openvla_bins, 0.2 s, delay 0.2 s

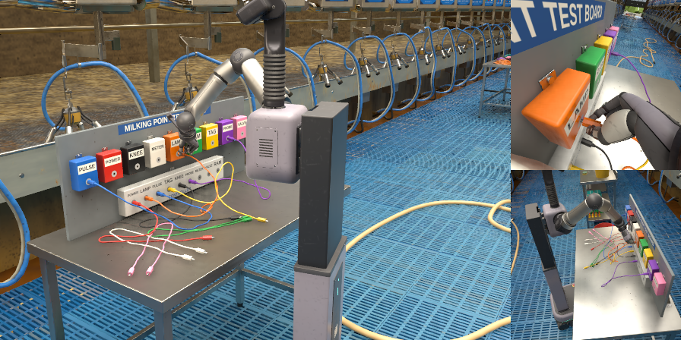R -288 -67 1980, -55 67 49, 65 -2 76, 0, tips 7 33 103, 13 53 106, 6 38 52, -8 36 47. Base. Camera 1530, 0 -95 -30

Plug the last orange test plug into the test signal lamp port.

129 128 127 128 128 128 8 126 118 131 127 140 131 128 128 128 128 128 128 128 128 128
